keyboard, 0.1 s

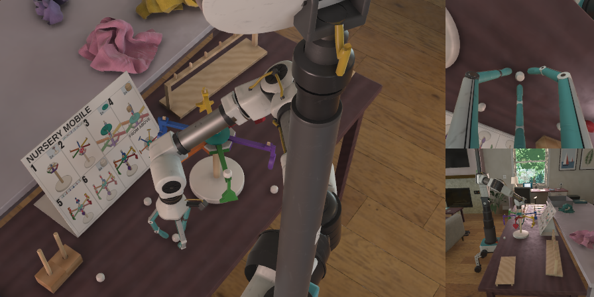R -141 1557 892, 0 100 0, -57 0 -82, 42, tips 0 -28 199, 24 14 200, -24 14 199. Base. Camera 1574, -1 79 61, 100 1 0

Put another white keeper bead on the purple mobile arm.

-
